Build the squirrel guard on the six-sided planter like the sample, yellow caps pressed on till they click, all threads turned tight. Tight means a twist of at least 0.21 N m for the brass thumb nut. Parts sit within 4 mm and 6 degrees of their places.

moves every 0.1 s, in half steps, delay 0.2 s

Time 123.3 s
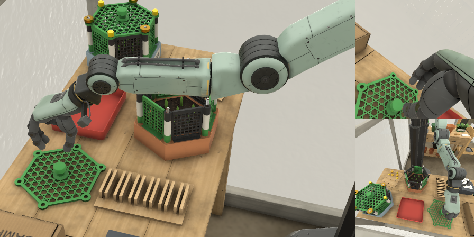C542 R432730480495600501403495523041t519526649i530586650m508586650r487549579e550662473

R500534500e500542500
R500526500e502542502
R500514500e502526500
hold
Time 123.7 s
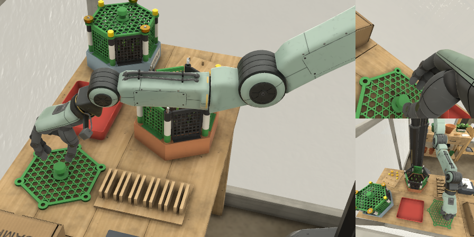C542 R432738480495600501403495523041t519526649i530586650m508586650r487549579e550671473

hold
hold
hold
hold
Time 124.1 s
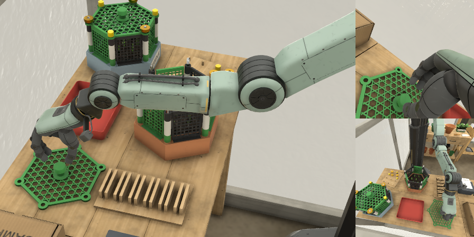C542 R432739480495600501403495523041t519526649i530586650m508586650r487549579e551675473

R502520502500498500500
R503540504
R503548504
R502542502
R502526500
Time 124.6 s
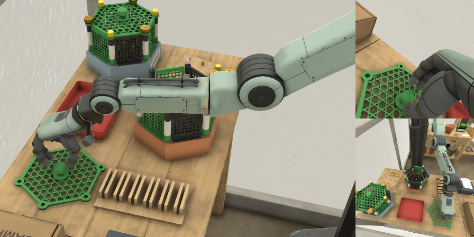C542 R432745480495600501403495522041t519526649i530586650m508586650r487549579e550674473

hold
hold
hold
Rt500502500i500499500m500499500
